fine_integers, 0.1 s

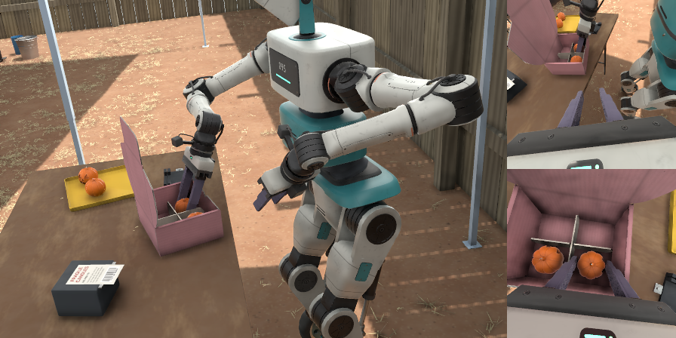R 464 -48 834, 41 3 -91, 8 -100 0, 71. L 324 286 974, 18 -67 -72, -97 -26 0, 39. Base. Camera 706 1440 1633, -27 -86 -42, -94 34 -9
46417,-4771,83352,-30527,-1152,-6517,7111,32355,28575,97416,20250,-15510,8168,3945,0,0,0

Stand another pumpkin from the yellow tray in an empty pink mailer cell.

46417,-4773,84152,-30514,-1160,-6526,7812,32357,28574,97417,20250,-15510,8168,3945,-3,0,-3
